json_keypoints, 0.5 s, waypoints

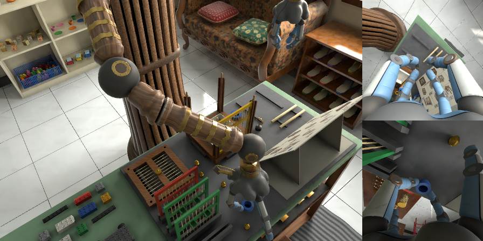R 801 -140 59, 14 -3 -99, 26 97 0, 36, tips 0 -27 178, 129 0 171, 1 28 179, -130 0 169. L 462 363 340, 0 0 -100, 8 100 0, 37, tips 0 28 179, 28 0 179, 0 -28 179, -27 0 178. Base. Camera 1054 -528 973, -58 35 -73, 58 81 -7
{"right": {"points": [784.8, -135.7, 178.0, 793.8, -166.6, 59.1, 808.1, -112.7, 59.2], "thumb": [0.0, -26.9, 178.5], "index": [129.0, -0.1, 170.6], "middle": [0.6, 28.5, 178.8], "ring": [-129.6, -0.1, 169.1]}, "left": {"points": [461.4, 363.0, 460.3, 464.0, 391.1, 340.3, 459.3, 334.6, 340.3], "thumb": [0.0, 28.1, 178.8], "index": [27.9, -0.2, 178.7], "middle": [-0.1, -28.2, 179.1], "ring": [-27.3, 0.1, 178.4]}, "base": [0.0, 0.0, 0.000]}

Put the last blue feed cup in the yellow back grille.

{"right": {"points": [771.8, -128.0, 281.8, 782.7, -151.6, 162.9, 793.1, -112.3, 163.0], "thumb": [0.0, -18.5, 174.8], "index": [123.0, -0.1, 174.6], "middle": [-0.3, 16.4, 172.8], "ring": [-117.8, -0.1, 176.1]}, "left": {"points": [460.9, 362.7, 460.4, 463.6, 390.9, 340.3, 458.9, 334.2, 340.4], "thumb": [0.0, 28.7, 179.2], "index": [28.3, -0.1, 178.9], "middle": [-0.1, -28.5, 179.2], "ring": [-27.7, 0.1, 178.6]}, "base": [0.0, -0.2, 0.000]}
